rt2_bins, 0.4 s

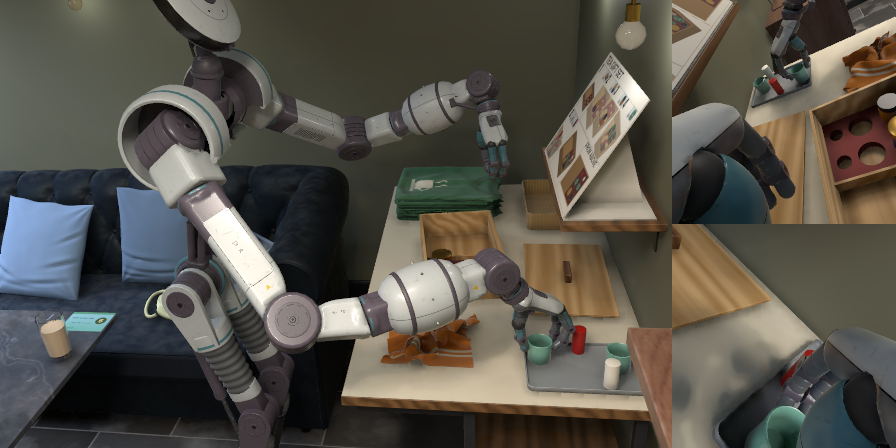R 815 -187 52, 0 -1 -100, 94 34 0, 48, tips 21 25 153, 30 93 155, 6 93 154. L 717 378 254, 0 0 -100, -37 93 0, 30, tips 21 -33 153, 30 -83 155, 6 -83 155. Base. Camera 677 -1515 1025, -21 87 -44, 98 18 -9

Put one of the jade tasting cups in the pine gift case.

0 128 128 148 128 128 128 187 128 131 128 128 125 127 128 126 128 128 128 128 128 128 128 191 128 128 128 128 128 128 128 128 128 128 128 128
